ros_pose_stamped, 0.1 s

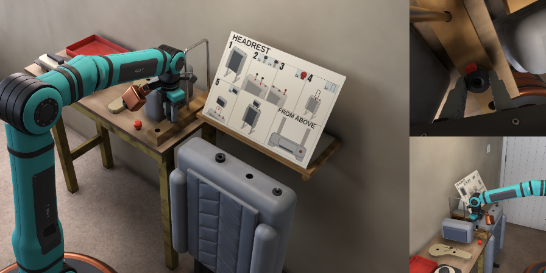R 636 263 853, 0 0 -100, 9 -100 0, 32. Camera 27 -893 1864, 42 64 -65, 84 -54 1
pose: {position: {x: 0.6361, y: 0.2632, z: 0.8529}, orientation: {x: 0.999, y: 0.044, z: -0.001, w: 0.000}}
gripper: {position: 0.0321}

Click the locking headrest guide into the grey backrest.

pose: {position: {x: 0.6359, y: 0.2633, z: 0.8603}, orientation: {x: 0.999, y: 0.044, z: -0.001, w: 0.000}}
gripper: {position: 0.0226}
